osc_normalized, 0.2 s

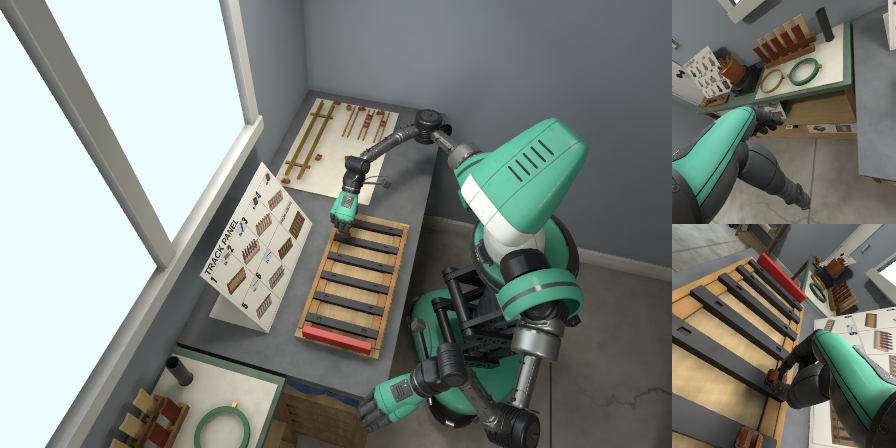R 515 -197 870, 12 10 -99, 41 90 15, 2, tips 15 34 124, 16 58 125, 7 45 63, -10 43 56, -22 42 51. L 515 386 1026, 1 -1 -100, -99 -17 -1, 96, tips 15 12 123, 21 -106 124, 4 -106 125, -13 -107 122, -28 -104 102. Base. Camera 662 646 2046, -8 -60 -80, -99 14 0

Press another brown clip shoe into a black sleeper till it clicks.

[0.002, 0.005, -0.007, 0.000, 0.000, 0.000, 1.00, 0.000, -0.042, 0.019, -0.010, 0.044, 0.016, 0.000, -0.007, 0.006, 0.000, 0.000, 0.000, 0.000, 0.000, 0.000, 0.000, 0.000, 0.000, 0.000, 0.000, 0.000, -1.00, 0.000, 0.000, 0.000, 0.000, 0.000, 0.000, 0.000, 0.000, 0.000, 0.000, 0.000, 0.000, 0.000, 0.000, 0.000, 0.000, 0.000, 0.000]
